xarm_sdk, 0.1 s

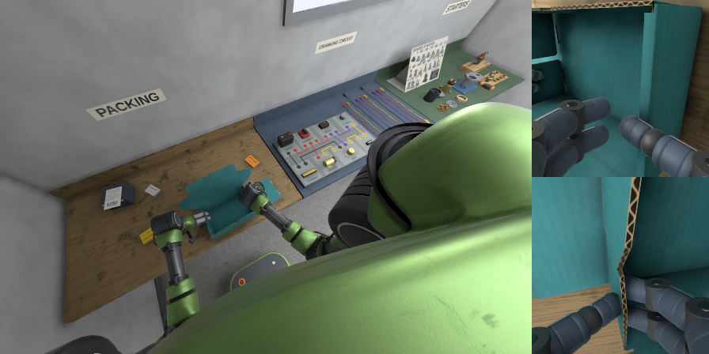R 482 -133 62, 45 22 -86, -16 97 17, 0, tips 0 -6 142, 12 7 145, -12 7 144. L 435 102 94, 15 -64 -75, 5 76 -65, 7, tips 0 8 142, 12 -16 147, -12 -15 147. Base. Camera 84 -32 920, 44 -24 -87, -48 -88 0
right.set_servo_cartesian([482.3, -133.3, 61.8, 169.0, 28.4, -176.1])
right.set_gripper_position(0)
right.move_thumb(0.0, -6.3, 141.6)
right.move_index(11.5, 7.2, 144.6)
right.move_middle(-11.5, 7.4, 144.0)
left.set_servo_cartesian([434.6, 101.9, 93.8, -139.2, 8.7, -176.4])
left.set_gripper_position(44)
left.move_thumb(0.0, 8.1, 142.0)
left.move_index(11.5, -15.8, 146.8)
left.move_middle(-11.5, -15.4, 146.7)
base.move(0.0, 0.0, 0.0)

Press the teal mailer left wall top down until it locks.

right.set_servo_cartesian([481.2, -134.1, 59.3, 169.1, 27.6, -176.1])
right.move_thumb(0.0, 11.9, 132.4)
right.move_index(11.5, -13.7, 132.1)
right.move_middle(-11.5, -9.8, 135.7)
left.set_servo_cartesian([432.3, 99.4, 83.0, -139.0, 7.9, -176.5])
left.set_gripper_position(324)
left.move_thumb(0.0, 49.2, 149.5)
left.move_index(11.5, -16.2, 146.9)
left.move_middle(-11.5, -15.8, 146.8)
base.move(0.0, 0.1, 0.0)
